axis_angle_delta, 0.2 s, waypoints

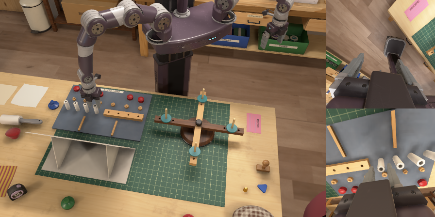R 95 -584 79, 0 1 -100, -57 -82 -1, 37. L 284 344 314, 0 0 -100, 0 -100 0, 94. Base. Camera 1168 -665 1311, -57 25 -78, 42 91 -1

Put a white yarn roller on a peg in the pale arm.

right position: 0.0 -0.1 -2.3; rotation: -1.00 -0.07 0.01 0.2
left position: 0.0 0.0 0.0
base: 0.0 0.0 0.0
